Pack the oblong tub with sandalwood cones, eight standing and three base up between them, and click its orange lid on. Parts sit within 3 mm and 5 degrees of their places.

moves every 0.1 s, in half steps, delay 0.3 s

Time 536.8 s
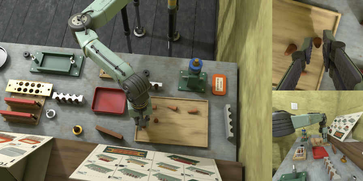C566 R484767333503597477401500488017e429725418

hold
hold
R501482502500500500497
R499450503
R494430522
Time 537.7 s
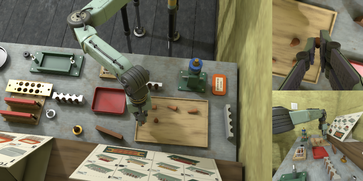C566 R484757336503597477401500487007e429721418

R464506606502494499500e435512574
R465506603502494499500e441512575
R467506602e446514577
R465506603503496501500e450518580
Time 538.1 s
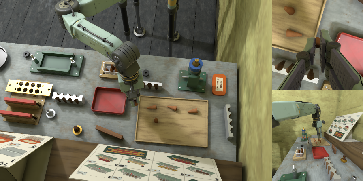C566 R477753355504597476401500484006e417719431

R465506603503494501500e455518584
R466506601504494498500e460520585
R467506602504496498500e464522588
R470506591502496499500e471522582
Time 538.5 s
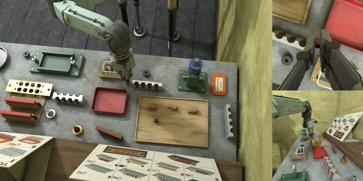C566 R469754376504597476402499480007e405722447

R477504574
R485504547503498501500
R494502522
hold
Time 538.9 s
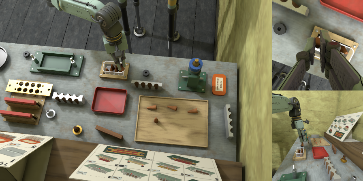C566 R463755396505597476403500477007e397726465

hold
hold
R500518500
R500536500
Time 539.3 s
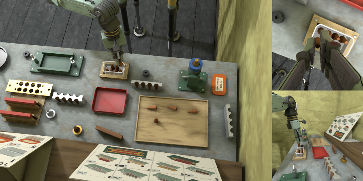C566 R461755400505597477403500477007e395728471

R500544500
R500542500e496522509
R500532500e496516509
R500524500e499512503
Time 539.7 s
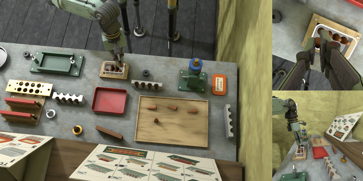C566 R461760400505597478403500477007e395730471

R500514500e497510504
Re499502503
hold
hold
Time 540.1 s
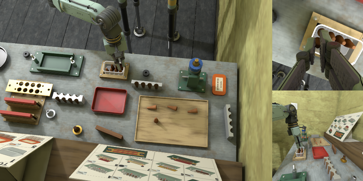C566 R461766400505597478403500477007e395734472

R500500500500500500504
hold
hold
hold
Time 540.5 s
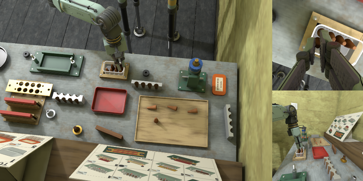C566 R461766400505597478403500477007e395734472

R500492500
R500480500
R508466486
R521456463503504501500
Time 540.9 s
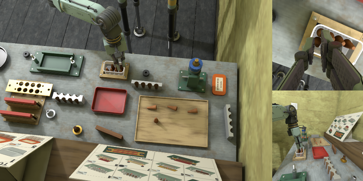C566 R461766400505597478403500477010e395734472

R536462437507506501500e528446417
R547480415507510501500
R553496405509512500500
R556500401509512500500
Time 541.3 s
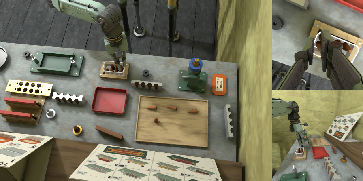C566 R464759395505598479402500478011e396729467

R557500400510514501500e564472397
R556500401510514501500e571474405
R557500399510514501500e582480403
R555502400508514502500e585486413
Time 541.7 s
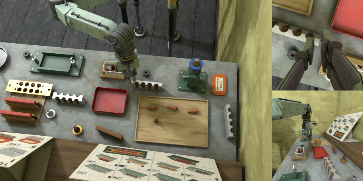C566 R475757376503599486401501486011e406721445

R554502402507514501500
R554502402507512501500
R548502412505510502500
R541502428503508501500
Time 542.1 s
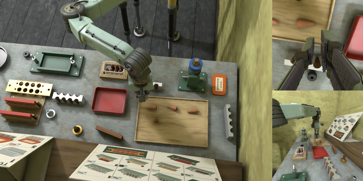C566 R487757355501600494400501496011e423717425

R524502453
R509502479498502501500
R500502496
hold
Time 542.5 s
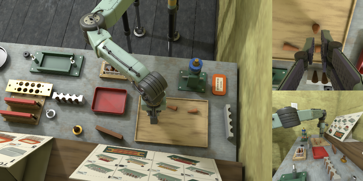C566 R497757339501600499400501503011e443717411

hold
R499522498500500500506e495502503
R499544498
R499550498
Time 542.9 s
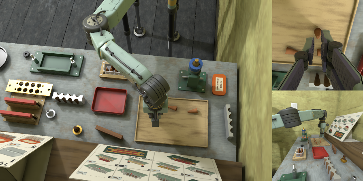C566 R497757338500600498400500503011e446717409

R499542498
R500524500
hold
hold
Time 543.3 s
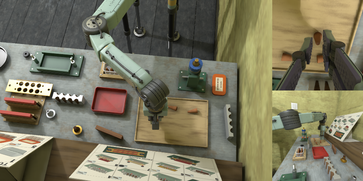C566 R497765337500600499400500503017e444720409

hold
R500500500500500500490
hold
hold
hold
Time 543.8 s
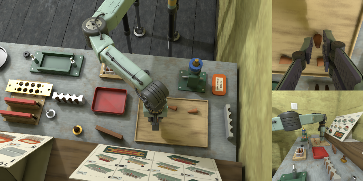C566 R497767337500600498400500503017e444721409

hold
hold
R498482501
R497450504
R486430517e493464513
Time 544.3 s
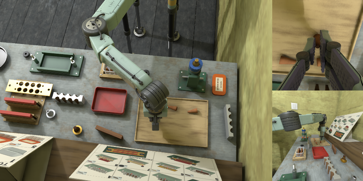C566 R497767337500600498400500503007e444721409

R467432540500502500500e464462531
R450454563500504500500e436474546
R438478579500504500500e418488558
R432498585502504499500e413500566
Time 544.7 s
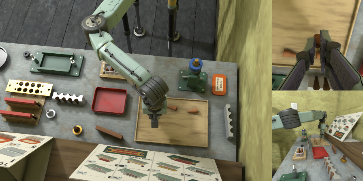C566 R496759339500600498400500503007e444717410

R432504585502506499500e419504569
R430506586e424506573
R431504587503506501500e428508578
R433504586e436490587
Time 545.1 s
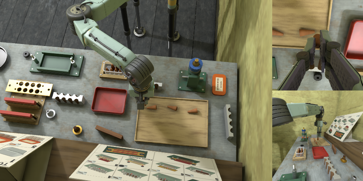C566 R484753353500600497400500506007e428714422

R433506586502506499500e443478597
R431506587502506499500e446486602
R433504586e451506597
R434504584502504499500e458514594
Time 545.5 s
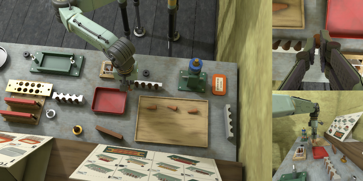C566 R470754371500600497400500510007e413714438

R436504583e464512597
R443504574503504501500e474502591
R453504560e487488580
R469504540e496480559
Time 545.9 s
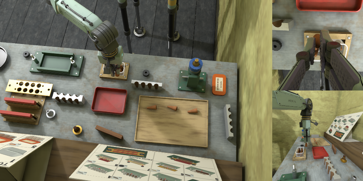C566 R456755388500600497401500513007e402714459

R485502519
R497500504502500499500
hold
hold
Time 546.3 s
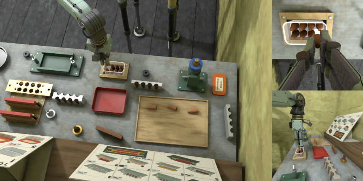C566 R446755401500600498401500515007e398712476

R500526500
R500552500e494522501
R500556500e493522504
R501542502
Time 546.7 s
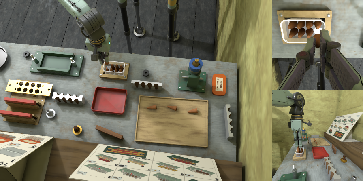C566 R446755401500600498401500515007e398712477

R501524502
hold
hold
hold
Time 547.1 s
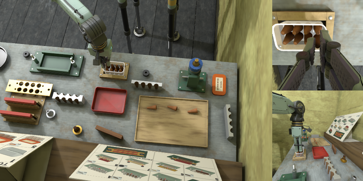C566 R446765401500600499401500515007e397716477

R500500500500500500504
hold
hold
hold
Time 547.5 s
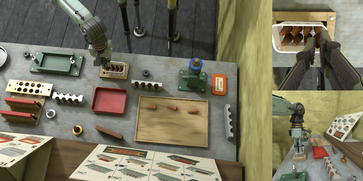C566 R446766401500600498401500515007e396717477

R500492500
R500480500
R513466491500504500500
R538456477500512500500e515464465
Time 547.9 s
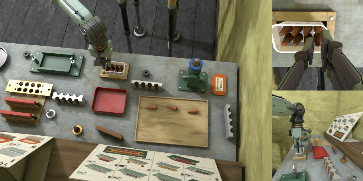C566 R446766401500600498401500515011e396717477

R565464465499520498500e525454441
R586480453499528498500e531456424
R596496446497534499500e535470410
R599502444496538497500e539496397
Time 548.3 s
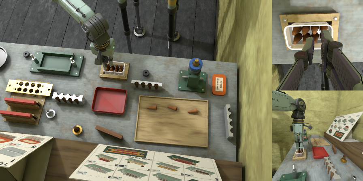C566 R451759399500600498402500521011e398713474

R599502444496542497500e541500403
R599502444497544495500e546506404
R599502444497546495500e553508405
R599502444497548495500
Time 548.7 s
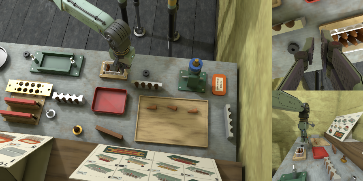C566 R471758388500600497410502544011e406707455

R597502445495548496500
R601502443495548496500e571508418
R601502443497548495500e575516420
R597504445497546495500e579504432
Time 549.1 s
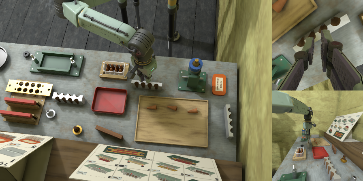C566 R491758376502600496430504571011e417708436

R600502446497544495500e587492442
R600500446497542495500e589492447
R599504444497540495500e593500449
R597508443497536495500e594502456
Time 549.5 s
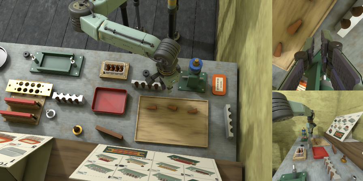C566 R512759365503600493458507590011e433708420

R583514452495528496500e583506464
R569518460496522497500e568508474
R545518473496514497500
R518510488499506498500
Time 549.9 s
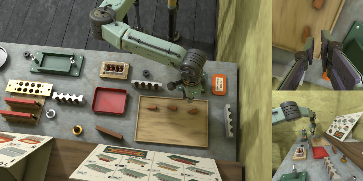C566 R533760354504600492484508598011e453708409

hold
R497500499
hold
hold
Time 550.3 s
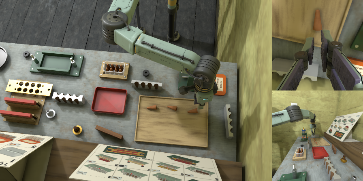C566 R541762350504600491493509599011e464709406

R499518498500498500515
R501536497
R502548495
R503546496
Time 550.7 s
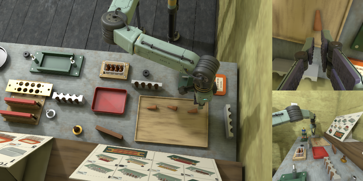C566 R541763350504599490492510599011e463709406

R501538497
R501530497e499508498
R499516498
R500504500
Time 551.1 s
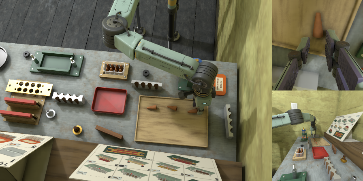C566 R541772349504599491492510599026e463714404

hold
hold
R500500500500500500491
hold
hold
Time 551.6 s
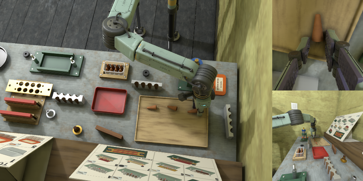C566 R541775349504599491492510599026e463715404

hold
R500494500
R498466501499502498500
R494434506500502496500
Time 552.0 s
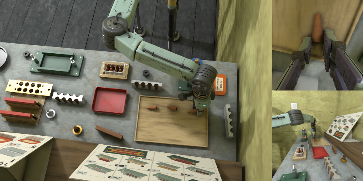C566 R541775349504599491492510599019e463715404

R469424523501504493500e460466522
R445438541501506490500e426468536
R424464557504508486500e398482546
R417486565505508484500e386500555
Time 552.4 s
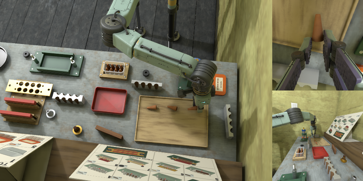C566 R540766350506599490493510599019e462713405

R415498569505508484500e384512563
R413500570505508484500e386520571
R413498570507508483500e392528577
R411500571506510481500e396534586
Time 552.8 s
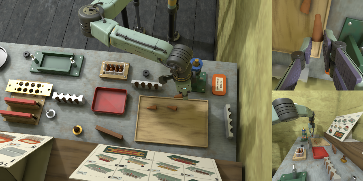C566 R524759361515598491500509600019e443709414

R411500571506510481500e404536595
R413500570507508483500e413538600
R413500570505508484500e424544603
R412506568505508484500e433550607
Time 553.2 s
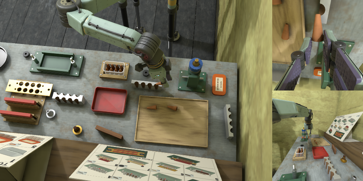C566 R506759376527596492507506600019e420714430

R420526562504506486500e444558603
R431546549505504488500e457562592
R454560532e473556563
R474556514503502496500e489540531
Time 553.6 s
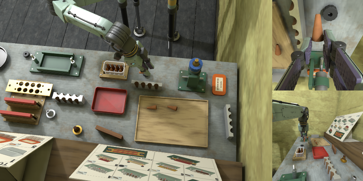C566 R488759389538592492514503599019e403722452

R482538505e495524516
R480516504501500502500e498506513
R481496503502500512500
R485484501504500525500
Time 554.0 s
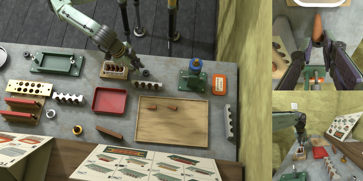C566 R479770395542590493516500599019e396734466

R487480500506500531500
R485484501506500531500
R483488502505500529500
R481492503505500529500e521438480
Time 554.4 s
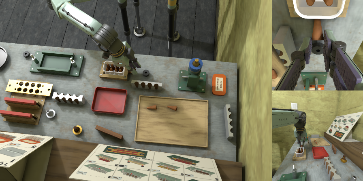C566 R476769395532595495515500599019e396730465

R484494504505500529500
R486494503504500528500
R492488502503500519500
R497480499
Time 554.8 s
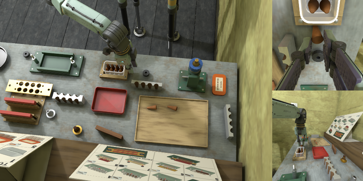C566 R472767396511599498516500599019e400717460

R500464500
R500452500
R501456502e506480503
R500470500e506482503
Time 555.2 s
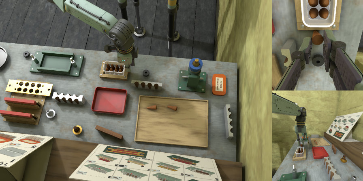C566 R471764396500600500516500599018e404710457

R500486500
hold
hold
hold
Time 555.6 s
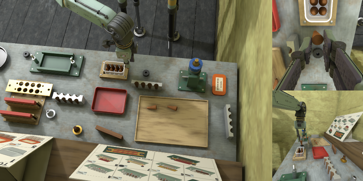C566 R471756396500600500516500599018e405706458

R475500504506500499500
R447500508512500498500
R432502512515500499500e485514526
R433508511516500500500e488510525
R450528509512500500500e490516515
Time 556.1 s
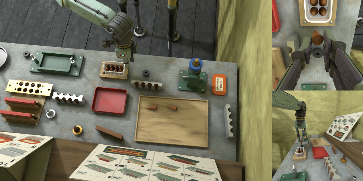C566 R469756397500600501516499599018e405706458

R471548505507500501500e489524508
R488550502
R496540502
R500522500500500500500
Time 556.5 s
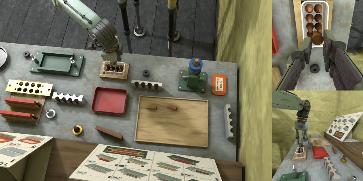C566 R456758399501599511516488598018e402710463

hold
hold
hold
R500500500500500500504
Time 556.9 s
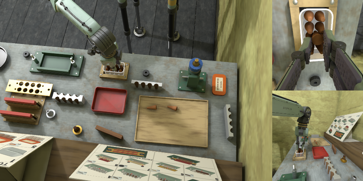C566 R455766399501599513515487598018e400714463

hold
hold
hold
R500492500
